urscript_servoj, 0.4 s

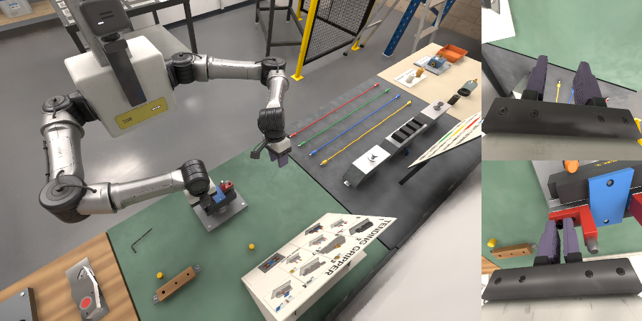R joints 91 14 -95 89 -89 86 -102, 528 10 130, 0 0 -100, 6 100 0, 9. L joints 89 54 -82 102 -105 86 -47, 580 311 196, 32 4 -95, -94 8 -32, 38. Torso joints 343. Base. Camera 893 -89 868, -47 34 -81, 59 81 0
servoj([1.5956, 0.2439, -1.6536, 1.5477, -1.5487, 1.4929, -1.7775]) # right
rq_move(231) # right
servoj([1.5454, 0.9503, -1.4269, 1.7815, -1.8313, 1.5021, -0.8191]) # left
rq_move(153) # left
set_torso([0.343])
set_base([0.000, 0.000, 0.0000])

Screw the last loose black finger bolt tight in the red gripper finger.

servoj([1.6028, 0.2709, -1.6644, 1.5879, -1.5454, 1.4865, -0.8419]) # right
rq_move(255) # right
servoj([1.5446, 0.9502, -1.4271, 1.7807, -1.8321, 1.5010, -0.8196]) # left
set_base([0.000, 0.000, 0.0003])
